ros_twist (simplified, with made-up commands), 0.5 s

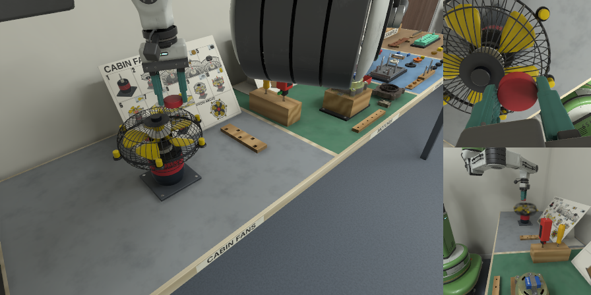R 718 -53 251, 0 0 -100, -49 -87 0, 43. Base. Camera 175 215 531, 65 -48 -59, -63 -78 -7

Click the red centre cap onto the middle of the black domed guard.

twist: {linear: {x: 0.052, y: 0.061, z: -0.029}, angular: {x: 0.00, y: 0.00, z: 0.00}}
gripper: {position: 0.030}
cmd_vel: {linear: {x: 0.000, y: 0.000}, angular: {z: 0.000}}
